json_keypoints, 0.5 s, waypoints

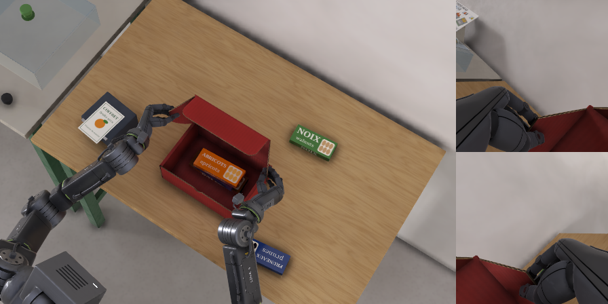R 666 -152 198, 78 57 -26, 59 -81 0, 0, tips 13 31 104, 17 41 104, 1 41 106, -10 43 101, -22 41 91. L 670 151 198, 77 -58 -27, -61 -80 0, 0, tips 13 -32 104, 19 -42 104, 1 -43 105, -10 -44 102, -24 -38 91. Base. Camera -5 -433 1905, 35 21 -91, 55 -84 1
{"right": {"points": [572.9, -220.1, 229.5, 660.4, -143.5, 198.2, 672.2, -159.6, 198.2], "thumb": [12.6, 31.0, 104.0], "index": [17.4, 41.5, 104.1], "middle": [1.4, 41.4, 105.6], "ring": [-10.2, 43.1, 100.7], "little": [-22.0, 40.9, 91.5]}, "left": {"points": [578.1, 220.7, 230.4, 664.0, 142.7, 198.0, 676.1, 158.6, 198.0], "thumb": [13.0, -32.2, 104.2], "index": [18.8, -42.5, 104.1], "middle": [1.1, -42.6, 105.5], "ring": [-10.3, -44.2, 101.8], "little": [-24.2, -38.0, 91.0]}, "base": [0.0, 0.0, 0.000]}

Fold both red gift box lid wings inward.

{"right": {"points": [565.4, -203.1, 227.5, 650.8, -124.3, 196.1, 663.0, -140.1, 196.1], "thumb": [12.6, 31.4, 104.1], "middle": [1.5, 41.3, 105.5], "ring": [-9.9, 43.7, 101.3], "little": [-23.2, 41.5, 91.5]}, "left": {"points": [572.9, 201.4, 227.7, 655.4, 119.5, 196.3, 668.2, 134.8, 196.4], "thumb": [13.0, -32.7, 104.2], "index": [18.8, -42.7, 104.2], "middle": [1.3, -42.6, 105.5], "ring": [-10.1, -43.4, 101.6], "little": [-22.7, -39.0, 91.0]}, "base": [0.1, 0.2, 0.000]}
